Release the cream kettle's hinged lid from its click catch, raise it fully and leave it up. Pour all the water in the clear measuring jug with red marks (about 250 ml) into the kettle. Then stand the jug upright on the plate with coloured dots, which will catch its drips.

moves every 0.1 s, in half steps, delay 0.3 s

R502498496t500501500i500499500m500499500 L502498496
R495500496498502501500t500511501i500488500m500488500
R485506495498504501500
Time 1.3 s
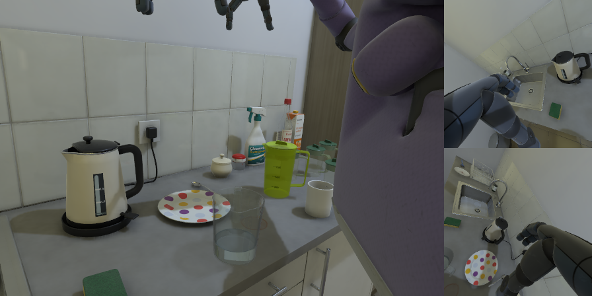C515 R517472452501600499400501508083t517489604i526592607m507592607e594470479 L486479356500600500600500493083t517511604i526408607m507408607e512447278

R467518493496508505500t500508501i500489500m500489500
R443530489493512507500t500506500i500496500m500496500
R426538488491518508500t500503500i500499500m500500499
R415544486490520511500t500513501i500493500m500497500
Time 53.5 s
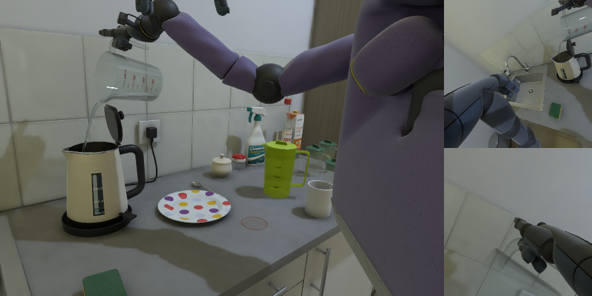C515 R429496460451584522452453574000t558582567i526520553m507520553e530506427 L486479356500600500600500493083t517511604i526408607m507408607e512446278

R499494491506500494500
R496494490506500494500
R496492490506500494500
R495494489506500494500
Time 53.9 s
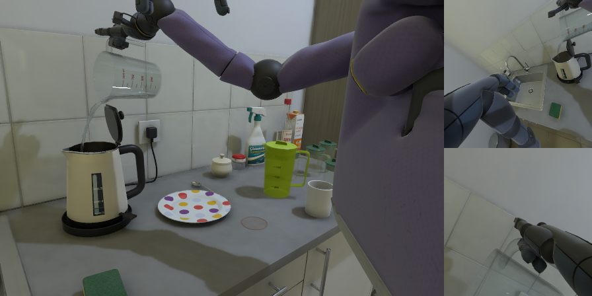C515 R428495458453585525451452573000t558582567i526520553m507520553e528504426 L486479356500600500600500493083t517511604i526408607m507408607e512446278

R494494487507500493500
R491494487506500491500
R491492487508500490500
R491492487508500490500
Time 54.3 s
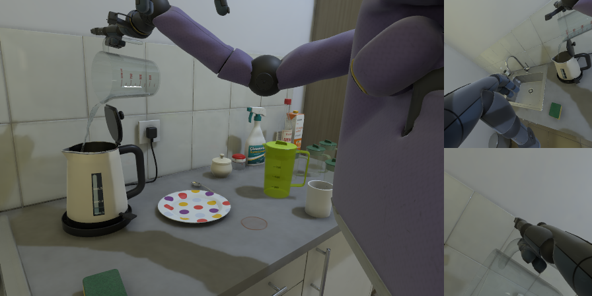C515 R426495457457586529449451571000t558582567i526520553m507520553e527501424 L486479356500600500600500493083t517511604i526408607m507408607e512446278

R492494484510500489500
R492494484510500489500
R491494487508500490500
R494494490509500492500
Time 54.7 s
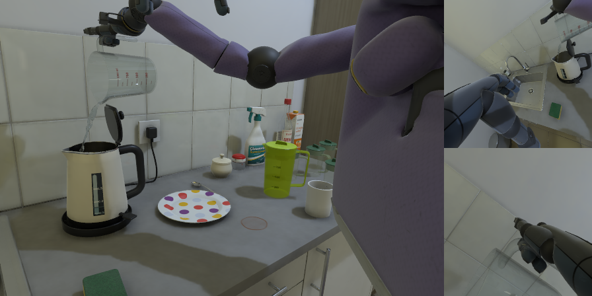C515 R424495454463587534445450567000t558582567i526520553m507520553e524495421 L486479356500600500600500493083t517511604i526408607m507408607e512446278

R496496490507500493500
R500496493
R504494495502500499500
hold
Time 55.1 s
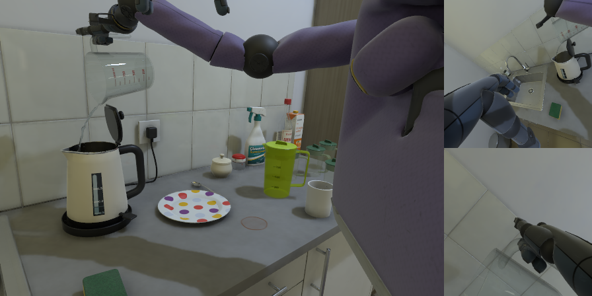C515 R421495452469586540442450564000t558582567i526520553m507520553e522490418 L486479356500600500600500493083t517511604i526408607m507408607e512446278

hold
hold
hold
hold
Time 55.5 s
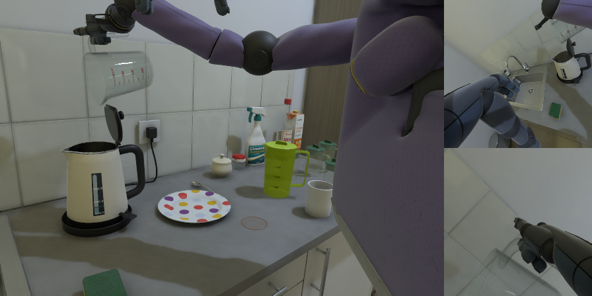C515 R421494452470586541441450563000t558582567i526520553m507520553e522490418 L486479356500600500600500493083t517511604i526408607m507408607e512446278

hold
hold
hold
hold
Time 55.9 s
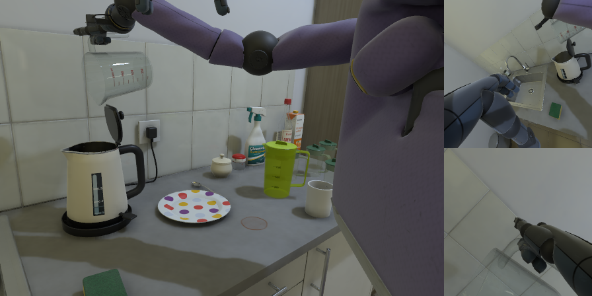C515 R421494452470586541441450563000t558582567i526520553m507520553e522490418 L486479356500600500600500493083t517511604i526408607m507408607e512446278

hold
hold
hold
hold
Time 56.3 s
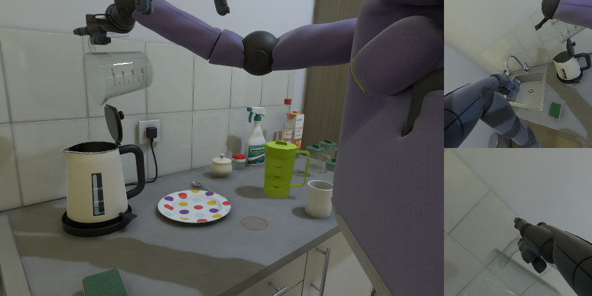C515 R421494452470586541441450563000t558582567i526520553m507520553e522490418 L486479356500600500600500493083t517511604i526408607m507408607e512446278

hold
hold
hold
R508494502497502502500
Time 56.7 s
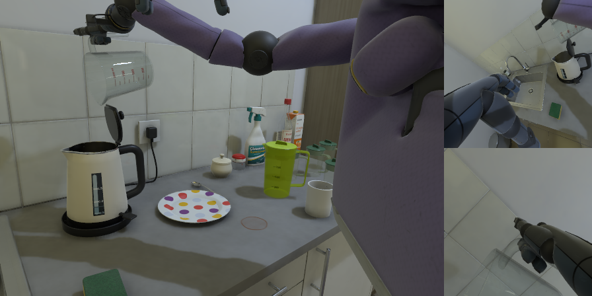C515 R421494452470586541441450563000t558582567i526520553m507520553e522490418 L486479356500600500600500493083t517511604i526408607m507408607e512446278

R514490507493504507500
R525486517487508513500
R535484525481510519500
R540486529477508524500
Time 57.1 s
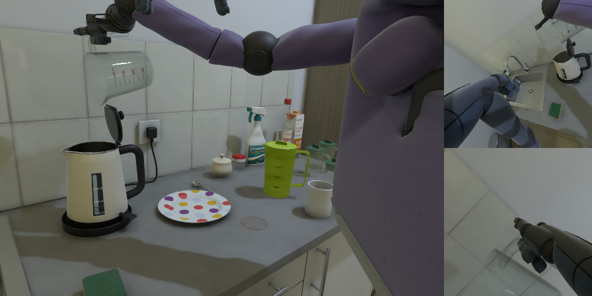C515 R421494452470586540442450564000t558582567i526520553m507520553e522490418 L486479356500600500600500493083t517511604i526408607m507408607e512446278

R541490531476506525500
R541496531474504526500e528542529
R540502529475502528500e531544530
R539506527475500528500
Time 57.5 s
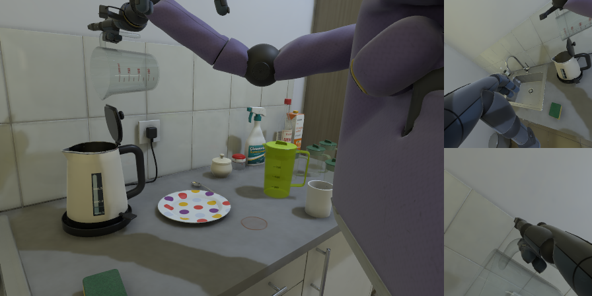C515 R427492457460586531453452574000t558582567i526520553m507520553e525497423 L486479356500600500600500493083t517511604i526408607m507408607e512446278

R539508527475500528500
R541512524475500528500
R543518520475498528500
R547526515476498529500
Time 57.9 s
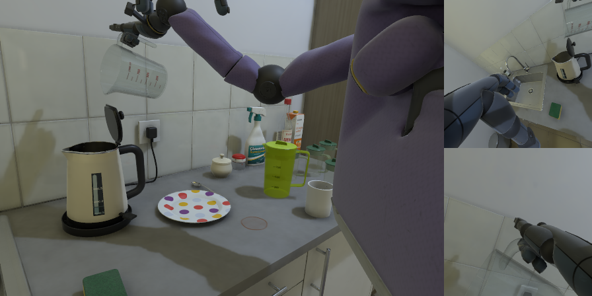C515 R434493464443581515463459584000t558582567i526520553m507520553e532508429 L486479356500600500600500493083t517511604i526408607m507408607e512446278

R552532512476500529500
R555536508473502529500
R551536505473502529500
R548538505476500529500
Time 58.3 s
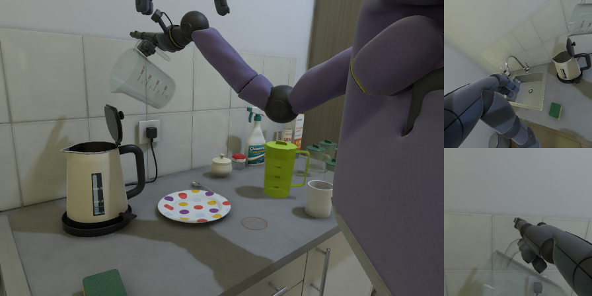C515 R442497469427569500470469590000t558581567i526520553m507520553e541520431 L486479356500600500600500493083t517511604i526408607m507408607e512446278

R548538505476500529500
R551542505476502529500
R551546505476502529500
R551552505476502529500e564540481
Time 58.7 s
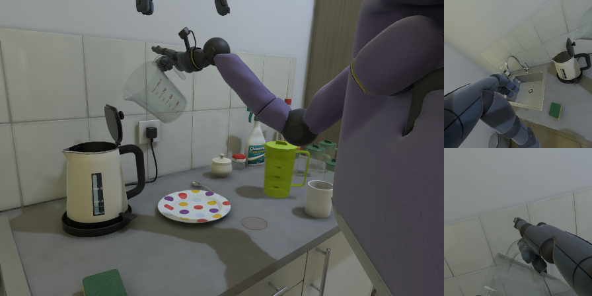C515 R453505471414550489477481595000t559581567i526520553m507520553e552532428 L486479356500600500600500493083t517511604i526408607m507408607e512446278

R553558504476502529500e577536494
R558572506478502528500e588532496
R561586506478502528500e588526493
R560594504479502527500e578520488
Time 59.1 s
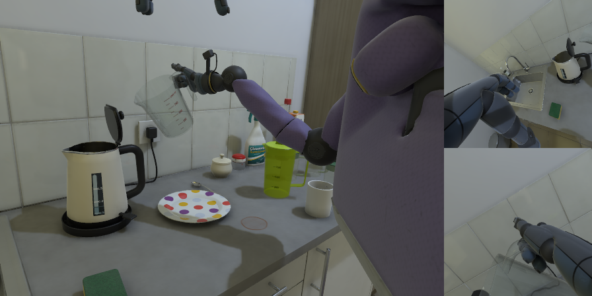C515 R463516472405527483481495598000t559581567i526520553m507520553e565542423 L486479356500600500600500493083t517511604i526408607m507408607e512447278

R556596502482504524500e566514489
R552596503483504522500e557506497
R552596503483502522500
R552594503483504522500
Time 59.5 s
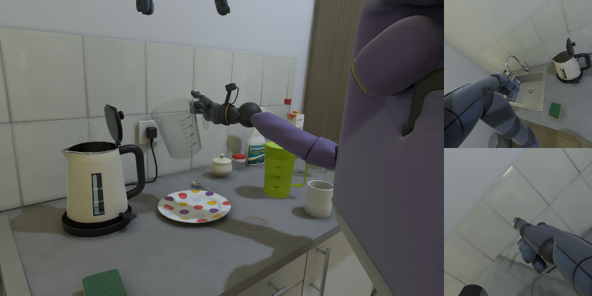C515 R477536475402502483483509598000t559581568i526520553m507520553e588549421 L486479356500600500600500493083t517511604i526408607m507408607e512447278

R549592502485504521500
R534582502489502516500
R519568500494500509500
R508552497
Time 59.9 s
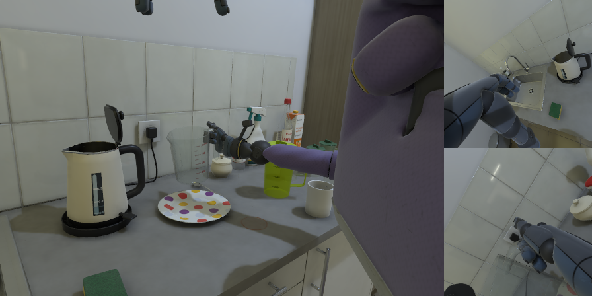C515 R487555476402486486484518597000t559581568i526520553m507520553e596549423 L486479356500600500600500493083t517511604i526408607m507408607e512447278

R503540498
R501530497
R501518497
R501512497
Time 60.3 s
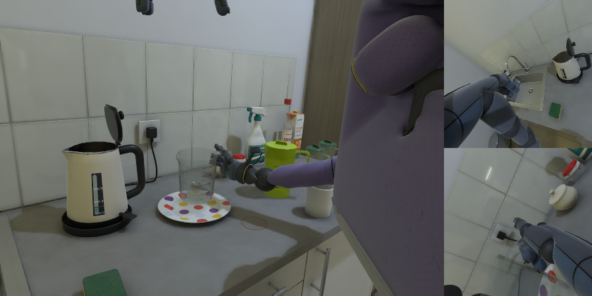C515 R492571476403478488483522596000t559581568i526520553m507520553e596547427 L486479356500600500600500493083t517511604i526408607m507408607e512447278

R502508499
hold
hold
hold
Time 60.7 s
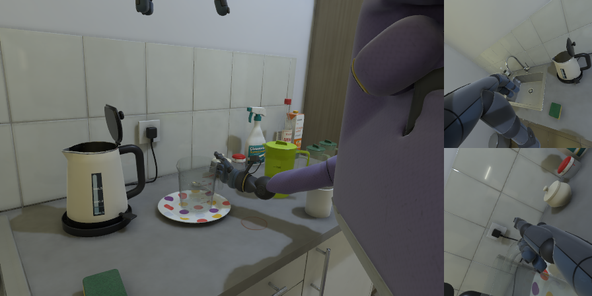C515 R492577476403478488483521596000t559581568i526520553m507520553e592547428 L486479356500600500600500493083t517511604i526408607m507408607e512447278

hold
hold
R501498497
hold
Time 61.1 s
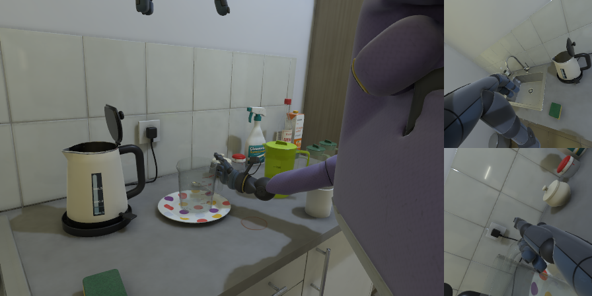C515 R492577476403478488483522596000t559581567i526520553m507520553e592547428 L486479356500600500600500493083t517511604i526408607m507408607e512447278

R501496497
hold
hold
hold
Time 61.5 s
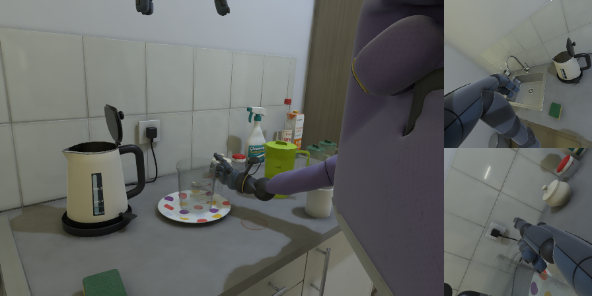C515 R492577476403478488483522596000t559581567i526520553m507520553e592547428 L486479356500600500600500493083t517511604i526408607m507408607e512447278

hold
hold
hold
hold
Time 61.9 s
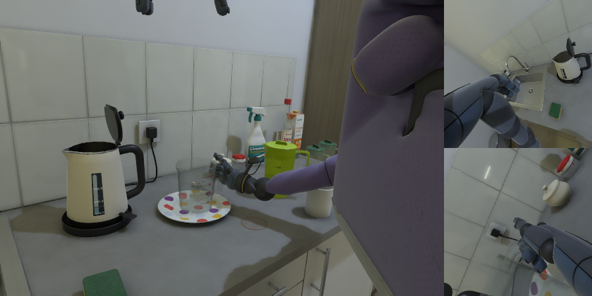C515 R491577476403478488483522596000t559581567i526520553m507520553e592547428 L486479356500600500600500493083t517511604i526408607m507408607e512447278

hold
hold
hold
hold
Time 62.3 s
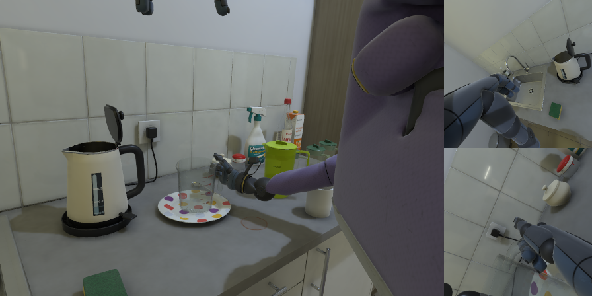C515 R492577476403478488483522596000t559581567i526520553m507520553e592547428 L486479356500600500600500493083t517511604i526408607m507408607e512447278

Ri500502491m500502491
Ri500502502m500502502
Ri500513530m500513530
Ri500543548m500543548
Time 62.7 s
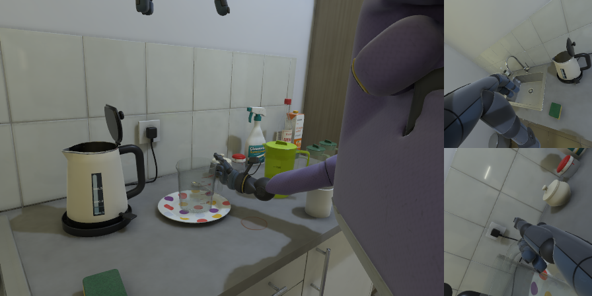C515 R492577476403478488483522596000t559581567i526520553m507520553e592547428 L486479356500600500600500493083t517511604i526408607m507408607e512447278

Ri500552543m500552543
Ri500547523m500547523
Ri500526506m500526506
Ri500512501m500512501
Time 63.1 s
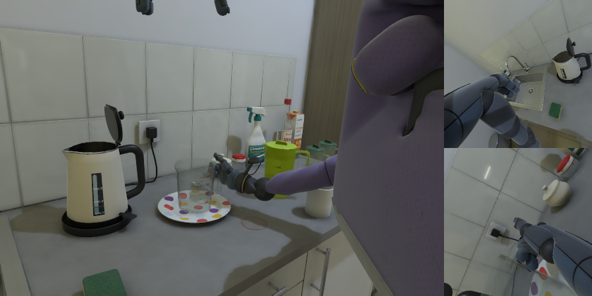C515 R492577476403478488483522596000t558581568i526540589m507540589e592547428 L486479356500600500600500493083t517511604i526408607m507408607e512447278

hold
R503498498
hold
R501498497
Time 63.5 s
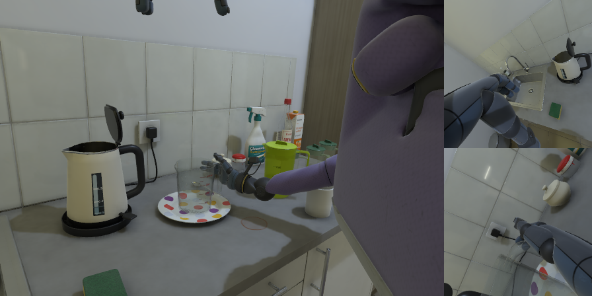C515 R491577476403478488483522596000t558581568i526576602m507576602e592547428 L486479356500600500600500493083t517511604i526408607m507408607e512447278

R501498497
hold
R503498498
hold
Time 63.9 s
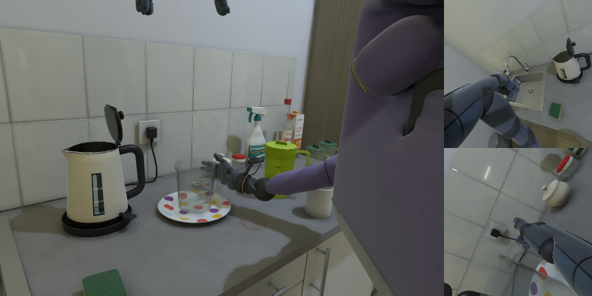C515 R492578476403478488483522596000t558581568i526578602m507578602e592547428 L486479356500600500600500493083t517511604i526408607m507408607e512447278

hold
R501498497
hold
R501498497
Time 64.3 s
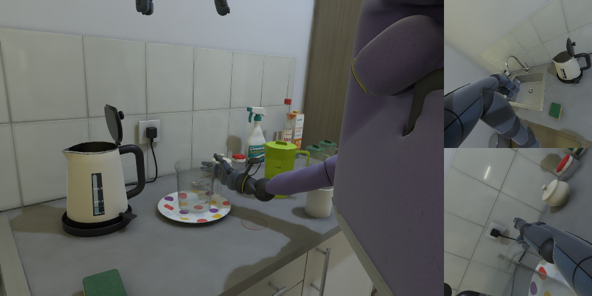C515 R492578476403478488483522596000t558581568i526578602m507578602e592547428 L486479356500600500600500493083t517511604i526408607m507408607e512447278

hold
R503498498
Rt501500500
R506498501
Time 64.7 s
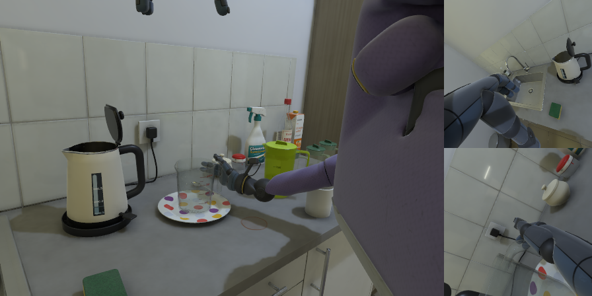C515 R491578476403478488483522596000t558581568i526578602m507578602e591547428 L486479356500600500600500493083t517511604i526408607m507408607e512447278

R508496505
R514496510
R518496517t499500500
R528490525
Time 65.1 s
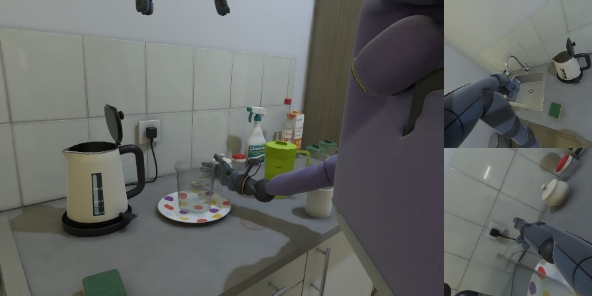C515 R492578477403478488483522596000t559581568i526578602m507578602e592546429 L486479356500600500600500493083t517511604i526408607m507408607e512447278

R538482533
R541458531
R534430523
R528412518
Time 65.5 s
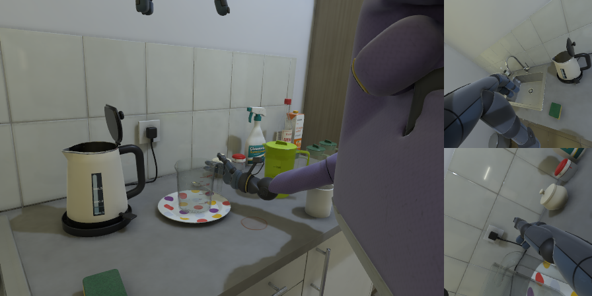C515 R495578481403478488483522596000t559581568i526578602m507578602e594546431 L486479356500600500600500493083t517511604i526408607m507408607e512447278

R523408514
R517424508
R512448504
R507472503
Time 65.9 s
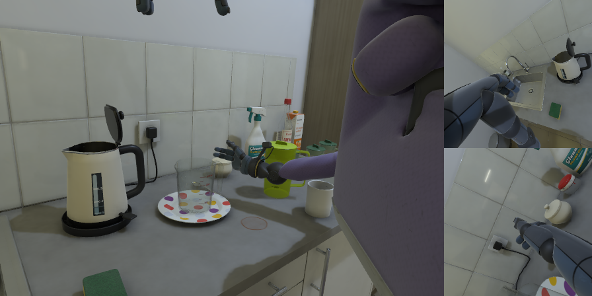C515 R502565487403478488483522596000t558581568i526578602m507578602e606544434 L486479356500600500600500493083t517511604i526408607m507408607e512447278

hold
hold
R502496496
hold
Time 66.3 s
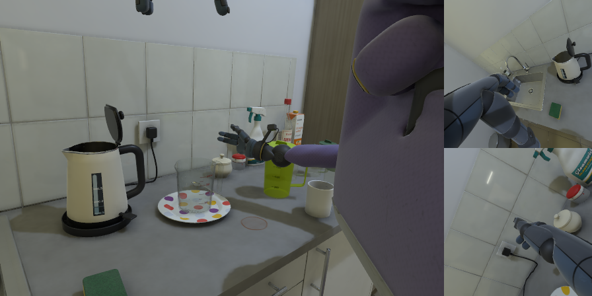C515 R505554489403479488483522596000t558581568i526578602m507578602e611543434 L486479356500600500600500493083t517511604i526408607m507408607e512447278

hold
hold
hold
hold
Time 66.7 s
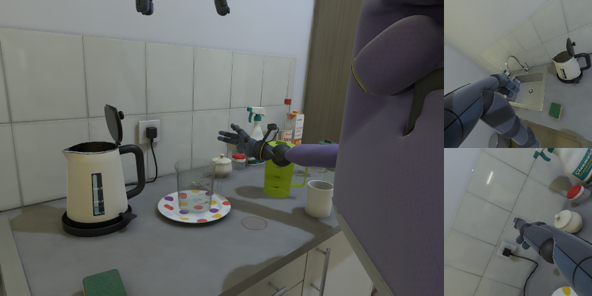C515 R505554489403478488483522596000t558581568i526578602m507578602e611543434 L486479356500600500600500493083t517511604i526408607m507408607e512447278

hold
hold
hold
hold
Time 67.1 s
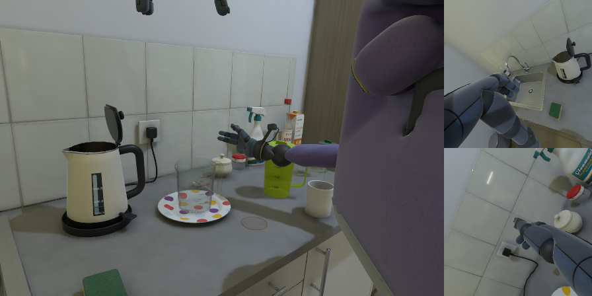C515 R505554489403478488483522596000t558581568i526578602m507578602e611543434 L486479356500600500600500493083t517511604i526408607m507408607e512447278

hold
hold
hold
hold
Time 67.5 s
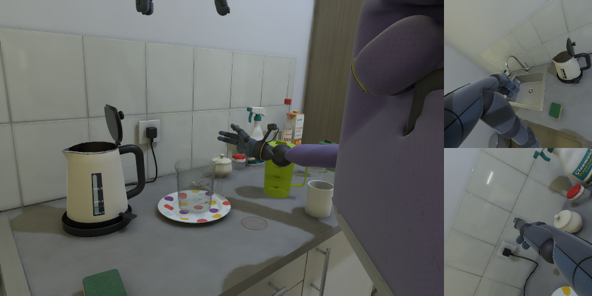C515 R505554489403478488483522596000t558581568i526578602m507578602e611543434 L486479356500600500600500493083t517511604i526408607m507408607e512447278

hold
hold
hold
hold
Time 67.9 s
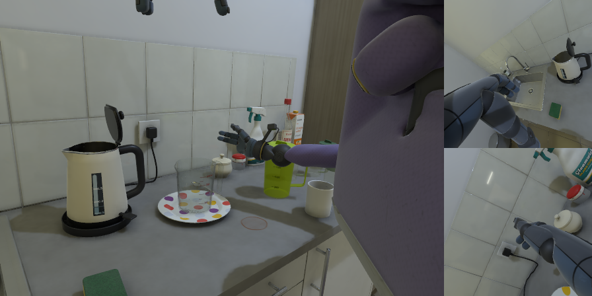C515 R505554489403478488483522596000t558581568i526578602m507578602e611543434 L486479356500600500600500493083t517511604i526408607m507408607e512447278

done
